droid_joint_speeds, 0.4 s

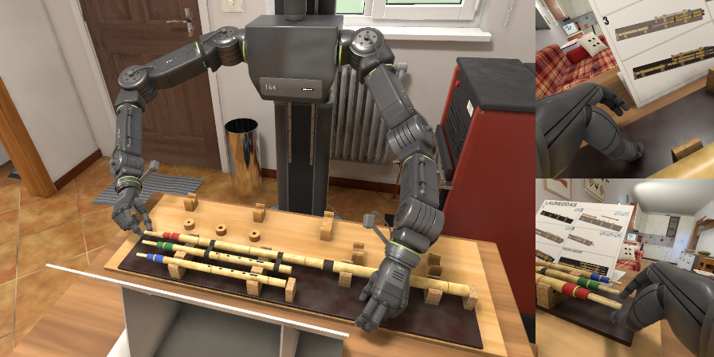R joints 64 59 -91 82 37 9 77, 624 -255 58, 32 63 -71, 91 0 41, 12, tips 12 22 104, 13 57 105, 5 37 59, -8 33 54, -18 32 48. L joints 51 30 -35 51 65 -46 2, 705 270 36, 11 -38 -92, -99 0 -12, 51, tips 13 -7 104, 20 -71 105, 5 -71 105, -8 -34 55, -18 -33 50. Torso joints 649. Base. Camera 1132 227 632, -78 -25 -57, -27 96 -4

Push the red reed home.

[-0.15, 0.09, 0.13, 0.10, 0.03, -0.01, -0.11, 0.85, 0.000, 0.000, 0.000, 0.000, 0.000, 0.000, 0.000, 0.000, 0.005, 0.000, 0.000, 0.000, 0.000, 0.003, 0.002, 0.00, 0.00, 0.00, 0.00, 0.00, 0.00, 0.00, 0.33, 0.000, 0.000, 0.000, 0.000, 0.000, 0.000, 0.000, 0.000, 0.000, 0.000, 0.000, 0.000, 0.000, 0.000, 0.000, 0.000, 0.000, 0.000, 0.000]
